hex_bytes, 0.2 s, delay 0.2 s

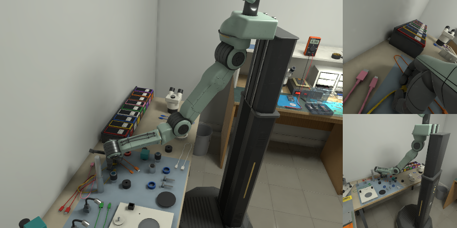R -265 987 1059, -17 98 3, 14 0 99, 7, tips 23 38 129, 23 76 131, 8 52 90, -13 48 80. Base. Camera 1745, 3 52 86, 100 -6 0

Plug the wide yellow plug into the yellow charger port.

82A7FA74281A7FE772F0580A8187FC8027F47FE800800800800800800800800800
